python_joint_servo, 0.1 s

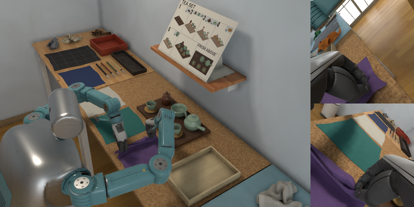R joints 112 22 -76 74 105 -72 -34, 641 -30 50, -1 0 -100, 10 99 -1, 0, tips 13 42 122, 20 55 125, 4 57 124. L joints 113 29 -79 114 101 -64 -11, 466 -9 49, 0 1 -100, 10 99 1, 0, tips 17 -46 121, 20 -60 125, 3 -56 125. Torso joints 58. Base. Camera -63 -944 1098, 50 63 -59, 79 -62 1
right.servo_j([1.955, 0.385, -1.330, 1.285, 1.839, -1.251, -0.596])
right.gripper.move(0.000)
right.move_thumb(0.013, 0.042, 0.122)
right.move_index(0.020, 0.055, 0.125)
right.move_middle(0.004, 0.057, 0.124)
left.servo_j([1.976, 0.504, -1.376, 1.990, 1.760, -1.124, -0.196])
left.gripper.move(0.000)
left.move_thumb(0.017, -0.046, 0.121)
left.move_index(0.020, -0.060, 0.125)
left.move_middle(0.003, -0.056, 0.125)
torso.move(0.058)
base.move(0.000, 0.000, 0.000)

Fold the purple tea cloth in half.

right.servo_j([1.935, 0.356, -1.338, 1.271, 1.818, -1.227, -0.593])
right.move_thumb(0.018, 0.062, 0.113)
right.move_index(0.020, 0.039, 0.118)
right.move_middle(0.004, 0.053, 0.122)
left.servo_j([1.949, 0.544, -1.384, 2.012, 1.749, -1.117, -0.221])
left.move_thumb(0.018, -0.061, 0.114)
left.move_index(0.020, -0.043, 0.118)
left.move_middle(0.005, -0.048, 0.122)
